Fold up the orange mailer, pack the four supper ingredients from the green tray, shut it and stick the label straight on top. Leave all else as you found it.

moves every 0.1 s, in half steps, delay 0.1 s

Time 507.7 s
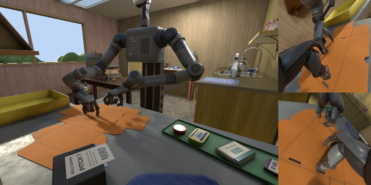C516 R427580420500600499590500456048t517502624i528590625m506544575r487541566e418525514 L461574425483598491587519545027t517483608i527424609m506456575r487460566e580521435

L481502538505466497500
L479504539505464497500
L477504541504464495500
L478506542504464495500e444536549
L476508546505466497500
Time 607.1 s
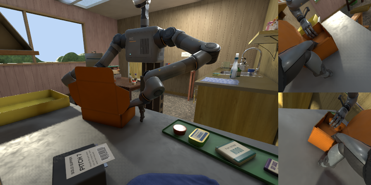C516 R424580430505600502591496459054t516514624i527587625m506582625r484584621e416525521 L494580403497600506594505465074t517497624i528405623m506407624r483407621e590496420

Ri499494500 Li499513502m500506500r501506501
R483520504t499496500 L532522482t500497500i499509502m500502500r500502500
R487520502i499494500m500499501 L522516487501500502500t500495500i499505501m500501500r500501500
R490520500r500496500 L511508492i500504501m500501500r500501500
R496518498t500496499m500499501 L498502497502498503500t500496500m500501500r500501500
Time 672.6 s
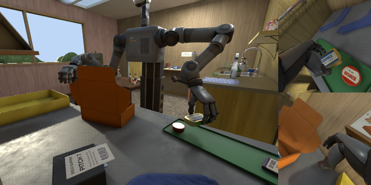C516 R402536426503586450505450414060t517509623i527585624m506586625r484585621e435536546 L563560371496600497457501590053t517490623i527420625m506420624r485421621e618469444

L419458535502522499500
L408480540500524500500
L404492541501524502500
L402496542501526502500
L400496542498526501500
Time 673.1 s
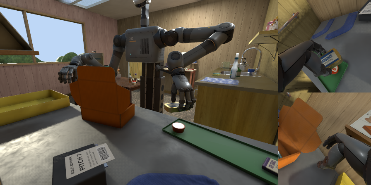C516 R402536426503586450505450414060t517509623i527585624m506586625r484585621e435537546 L541552381495600498476500597053t517490623i527420625m506420624r485421621e616468440

L401496543498526501500
L401496543501526502500
L405498542501524502500t500483498
L405498542500524500500
L402498542500526500500
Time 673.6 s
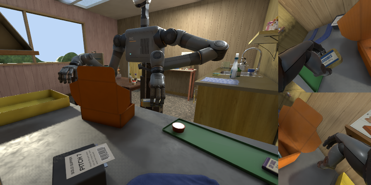C516 R402536426503586450504450414060t517509623i527585624m506586625r484585621e435537546 L514552393495600499500501600053t517490623i527420625m506420624r485421621e608492435

L402496542501526502500e438554471
L404496544500526503500e432548472
L404498544500524503500e427544473
L405500542501524502500
L406502540500524500500
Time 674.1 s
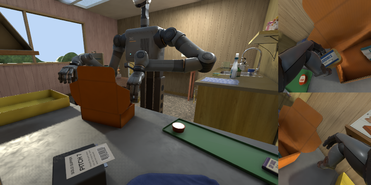C516 R402536426503586450504450414060t517509623i527585624m506586625r484585621e435537546 L485552405495600501526501597053t517490623i527420625m506420624r484421621e585509426

L418520533500522500500
L435546522501516502500
L460568509501510502500
L480582497e488516511
L496584491e498514511
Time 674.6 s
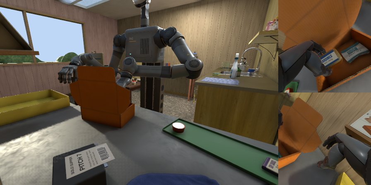C516 R402536426503586450504450414060t517509623i527585624m506586625r484585621e435537546 L470565410496600501538500592053t517490623i527420625m506420624r484421621e572517426

L499578491e499516513
L498564494e498514514
L499546496e498510511
L502528499
hold
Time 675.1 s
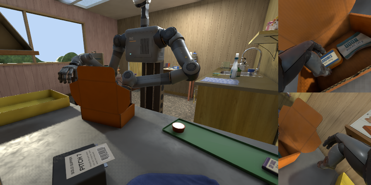C516 R402536426503586450504450414060t517509623i527585624m506586625r484585621e435537546 L469580408495600501538501593053t517490623i527420625m506420624r484420621e571520429

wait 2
Lt500487499i500507499m500504499r500503500
Lt500496500i500502500m500501500r500501500
Lt500501500i500499500m500499500r500499500
Lt500501500i500499500m500499500r500499500
Lt500501500i500498500m500498500r500498500
Lt500502500i500498500m500497500r500497500
Lt500505500i501493500m500494500r499493500
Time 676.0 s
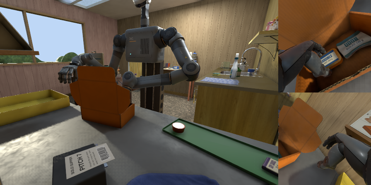C516 R402536426503586450504450414060t517509623i527585624m506586625r484585621e435537546 L470580408495600501538500593057t516492623i527418625m506418624r484419621e571520429

Lt500510500i501489500m500489500r499488500
Li501489500m500490500r499489500
hold
Li500498500
hold
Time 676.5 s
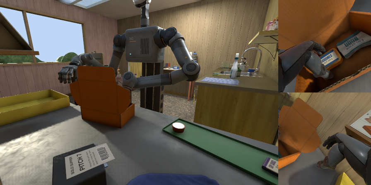C516 R402536426503586450504450414060t517509623i527585624m506586625r484585621e435537546 L470580408495600501538501593080t516502623i528405625m506406624r483405621e571520429

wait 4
L500498500
L500496500
L500490500
L503472500
L506452501
L507424500e512478482
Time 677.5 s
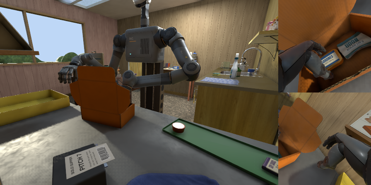C516 R402536426503586450504450414060t517509623i527585624m506586625r484585621e435537546 L470577408495600501538501593080t516502623i528405625m506406624r483405621e572519428

L510402498e513470476
L529400492e528464480
L550416484500498500500e548460488
L575454474500494500500t500499500e572454501
L595486465500492500500
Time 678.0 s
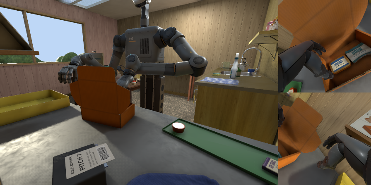C516 R402536426503586450504450414060t517509623i527585624m506586625r484585621e435537546 L476555407495600501537501593080t516502623i528405625m506406624r483405621e579511424

L604504461500492500500
L604510461499494498500
L603510462500494497500e581416528
L602510460502492499500e571402528
L602510460500492500500e561396531
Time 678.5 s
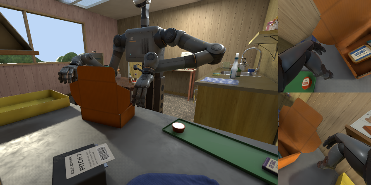C516 R402536426503586450505450414060t517509623i527585624m506586625r484585621e435537546 L506554395495600501530501595079t516501623i528405625m506406624r483405621e607488432

L604512461500492500500e544390528
L604512461500492500500
L604510461500492500500
L603510462502492499500
L597510464502494499500
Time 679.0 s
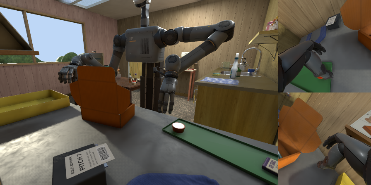C516 R402536426503586450505450414060t517509623i527585624m506586625r484585621e435537546 L532556385494600501524501597079t516501623i528405625m506406624r483405621e614463438

L581508470500494500500
L558506478
L531504488
L512502496499498498500
hold
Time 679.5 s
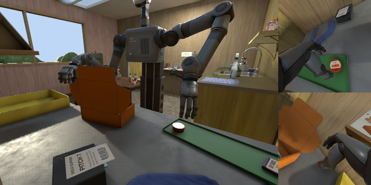C516 R402536426503586450504450414060t517509623i527585624m506586625r484585621e435537546 L550557378494600500520501598079t516501623i528405625m506406624r483405621e609445438

hold
L490514500500498500500
L483528497500496500500
L484540499500496500500
L486544498
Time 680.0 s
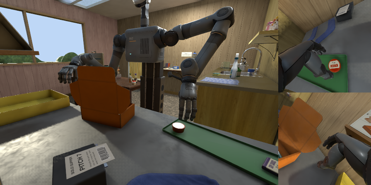C516 R402536426503586450504450414060t517509623i527585624m506586625r484585621e435537546 L548562378495600500518501598079t516501623i528405625m506406624r483405621e614459440

L490544500
L496538501
L500534500500498500500
L500532500
L500532500e500532503
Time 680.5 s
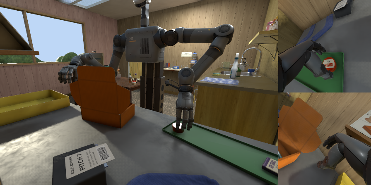C516 R402536426503586450504450414060t517509623i527585624m506586625r484585621e435537546 L547572378495600500517500599079t516501623i528405625m506406624r483405621e616472441

L500530500e497526500
Le500518503
L500506500
hold
hold
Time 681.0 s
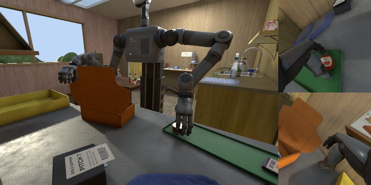C516 R402536426503586450504450414060t517509623i527585624m506586625r484585621e435537546 L547578378495600500517500599079t516501623i528405625m506406624r483405621e616478442

Lt500496500i500502500m500503500r500503500
Lt500494500i500504500m500505500r500505500
Lt500494500i500504500m500505500r500505500
Lt500494500i500504500m500505500r500505500
Lt500494500i500504500m500505500r500505500
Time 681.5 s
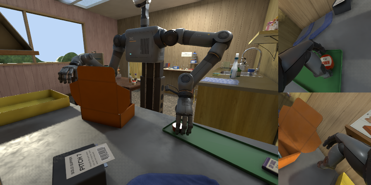C516 R402536426503586450504450414060t517509623i527585624m506586625r484585621e435537546 L547578378495600500517500599069t516496623i528409625m506410624r484410621e616478442

Lt500494500i500504500m500505500r500505500
Lt500495500i500504500m500505500r500505500
Lt500495500i500505500m500505500r500505500
Lt500496500i500505500m500505500r500505500
Lt500501500i500505500m500500501r500505500
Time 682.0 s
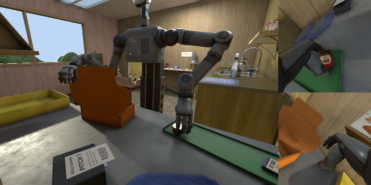C516 R402536426503586450504450414060t517509623i527585624m506586625r484585621e435537546 L547578378495600500517500599055t517488623i527416625m506417624r484418621e616478442

Lt500501500i500505500m500499500r500505500
Lt500498500i500501500m500501500
Lt501493500i500501500m500502499
Lt501488500i500503500m500504500
Lt501488499i500505499
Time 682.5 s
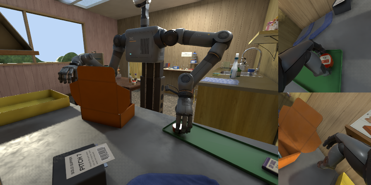C516 R402536426503586450504450414060t517509623i527585624m506586625r484585621e435537546 L547578378495600500517500599054t517488623i527418625m506418625r485423621e616478442

Li500506499m500505499
Li499507499r500501500
hold
hold
L500480500
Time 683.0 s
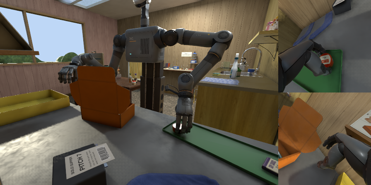C516 R402536426503586450504450414060t517509623i527585624m506586625r484585621e435537546 L547578378495600500517500599052t517487623i527419624m506418624r485424621e616478442

L500458500
L501434502
L498416504
L483408510500502500500
L461416518502504499500
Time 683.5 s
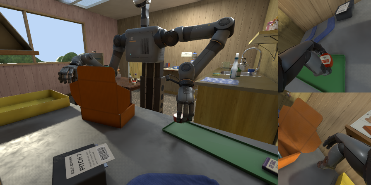C516 R402536426503586450505450414060t517509623i527585624m506586625r484585621e435537546 L546562378495600500517501599052t517487623i527419624m506418624r485424621e615463440

L435444529502506499500
L414470538500508500500e517566500
L408486540498508501500e520618498
L404494541498508501500
L401498543500508500500
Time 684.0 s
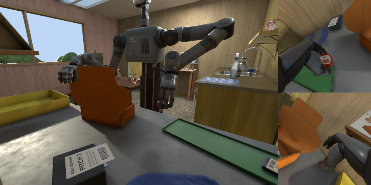C516 R402536426503586450505450414060t517509623i527585624m506586625r484585621e435537546 L526551387495600500522501597052t517487623i527419624m506418624r485424621e614464438

L401496543500508500500
L401496543500508500500
L403498544500508500500
L403498544501508502500
L404498544501508502500e418572470
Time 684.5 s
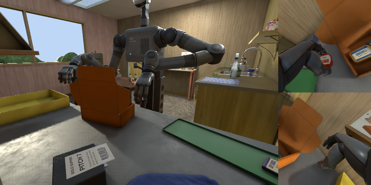C516 R402536426503586450504450414060t517509623i527585624m506586625r484585621e435537546 L497551401495600501530500595052t517487623i527419624m506418624r485424621e598501430

L405498542498508501500e412560472
L404500544498508501500e406554478
L408510540501508502500e409548486
L418524533501506502500e417540493
L443550516501504502500e445528502
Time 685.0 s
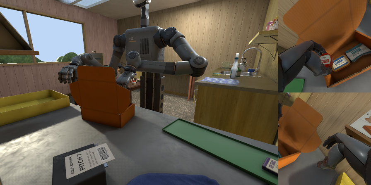C516 R402536426503586450504450414060t517509623i527585624m506586625r484585621e435537546 L471554411495600501537501593052t517487623i527419624m506418624r485424621e574515425

L467570501
L485578493
L496572491
L500556493
L499538498
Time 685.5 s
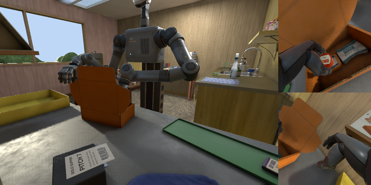C516 R402536426503586450504450414060t517509623i527585624m506586625r484585621e435537546 L467571410495600502538500593052t517487623i527419624m506418624r485424621e570519427

L501520502500500500500
hold
L502502499
hold
Lt500492500i500505500m500503500
Lt500497500i500501500m500501500
Lt500501500i500499500m500499500r500499500
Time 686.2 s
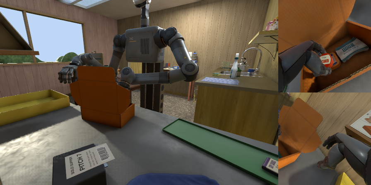C516 R402536426503586450504450414060t517509623i527585624m506586625r484585621e435537546 L467574410495600502538501593052t517487623i527419624m506418624r485424621e569520429

Lt500501500i500499500m500499500r500498500
Lt500502500i500498500m500498500r500497500
Lt500502500i500497500m500497500r500497500
Lt500506500i501494500m500494500r499493500
Lt500510500i501491500m500490500r499485500
Lm500493500r499487500
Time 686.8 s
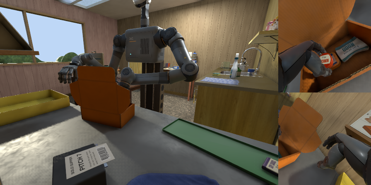C516 R402536426503586450504450414060t517509623i527585624m506586625r484585621e435537546 L467574410495600502538501593067t516494623i527411625m506411624r484415621e570520429

hold
hold
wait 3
L500498500
hold
L500498500
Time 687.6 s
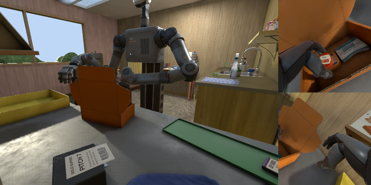C516 R402536426503586450504450414060t517509623i527585624m506586625r484585621e435537546 L467574410495600502538501593076t516499623i528407624m506407624r483407621e570520429

L500496500
L500490500
L503474500e502488489
L507452500
L512426499
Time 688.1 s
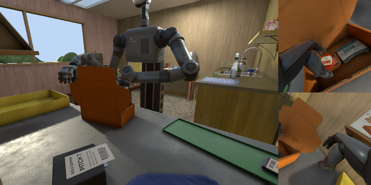C516 R402536426503586450504450414060t517509623i527585624m506586625r484585621e435537546 L467570410495600501538501593076t516499623i528407624m506407624r483407621e570519428

L519408496499498498500
L546420482499492498500e534470486
L573448465500486500500e563462495
L591478455502482499500e579462508
L597498451502480499500e582460518
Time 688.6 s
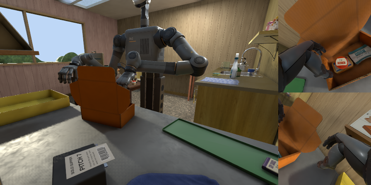C516 R402536426503586450504450414060t517509623i527585624m506586625r484585621e435537546 L482551404495600501529501596076t516499623i528407624m506407624r483407621e583510425

L599506450499480498500e582454523
L597506451499480498500e576450525
L596506449500480500500e570444526
L595506448500478500500e562440525
L594506446500478497500
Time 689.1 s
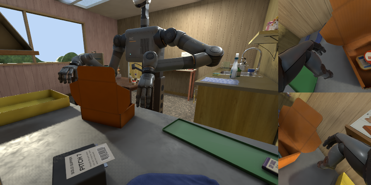C516 R402536426503586450504450414060t517509623i527585624m506586625r484585621e435537546 L506553391494600500512501599076t516499623i528407624m506407624r483407621e600499431

L594506443500480497500
L593506441500480500500
L592506440500480500500e532434517
L592506440499480498500e524434513
L592506440499480498500e518440512
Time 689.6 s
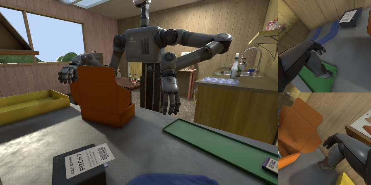C516 R402536426503586450504450414060t517509623i527585624m506586625r484585621e435537546 L534554374495600499491500600076t516499623i528407624m506407624r483407621e613478437

L592506440500478500500
L591506438499478498500
L592504440500480497500
L592506440502480499500
L594506439500480500500e500480500
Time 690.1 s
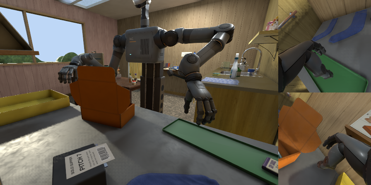C516 R402536426503586450504450414060t517509623i527585624m506586625r484585621e435537546 L556554359495600499474500597076t516499623i528407624m506407624r483407621e615470439

L592506440499480498500e498490497
L592506440499480498500
L592506440499480498500
L591506438499478498500
L591506438499478498500
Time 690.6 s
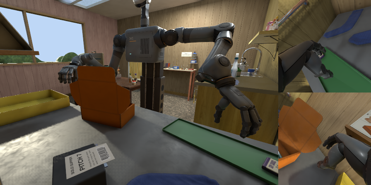C516 R402536426503586450504450414060t517509623i527585624m506586625r484585621e435537546 L582556343496600497456500590076t516499623i528407624m506407624r483407621e615469439

L589506439499480498500
L588504441499482498500
L571504452500484500500
L550504467500488500500
L525500483499494498500
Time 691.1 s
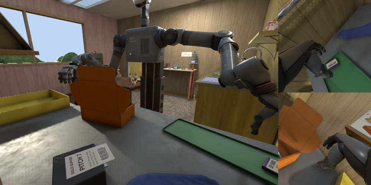C516 R402536426503586450505450414060t517509623i527585624m506586625r484585621e435537546 L604557328495600497441500581076t516499623i528407624m506407624r483407621e611479435

L507498495
hold
hold
L494514499500496497500t500496500i500504500m500503500r500503500
L492530499500490497500t500494500i499506500m500505500r500505500
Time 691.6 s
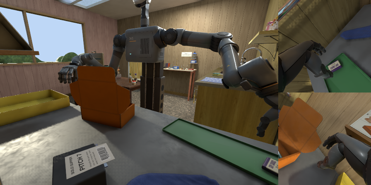C516 R402536427503586450505450414060t517509623i527585624m506586625r484585621e435537546 L606558327497600496439501579074t516499623i528408624m506408624r483407621e610482434

L488550501503486498500i499506500m500505500r500505500
L486560500503484498500t500495500i500504500m500505500r500505500
L487556499502488496500t500496500i500503500m500501500
L493544500500494497500t500498500m500502500
L498532501r500501500
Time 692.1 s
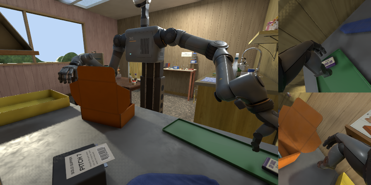C516 R402536426503586450504450414060t517509623i527585624m506586625r484585621e435537546 L603571327499600499431500572061t517491623i527415624m506413624r484414621e603493431

L500526503
L500514500m500501500
L500506500
L500500500
hold
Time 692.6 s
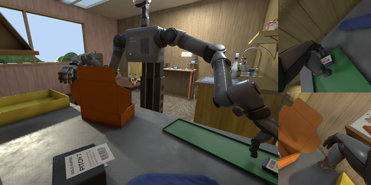C516 R402536426503586450504450414060t517509623i527585624m506586625r484585621e435537546 L603575327499600498431501572060t517491623i527415624m506415624r484414621e602496431

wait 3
L503498500
hold
L500500500
hold
hold
L500502503
